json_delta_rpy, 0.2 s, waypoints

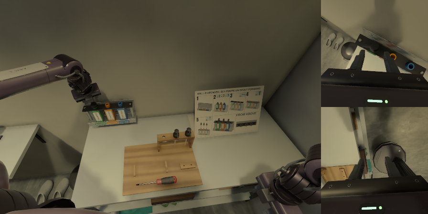R 326 -277 231, 2 -4 -100, -92 -38 0, 50. L 555 520 279, 33 33 -88, 72 -69 0, 46. Base. Head 16 47. Camera 132 23 811, 65 19 -73, 28 -96 0

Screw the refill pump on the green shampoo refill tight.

{"right": {"position": {"x": -0.4, "y": 0.0, "z": -0.1}}, "left": {"position": {"x": 11.6, "y": -2.7, "z": -10.3}, "rotation": {"roll": 0.5, "pitch": 0.1, "yaw": 25.0}}, "base": {"forward": -0.1, "left": 0.0, "turn_left": 0.0}}
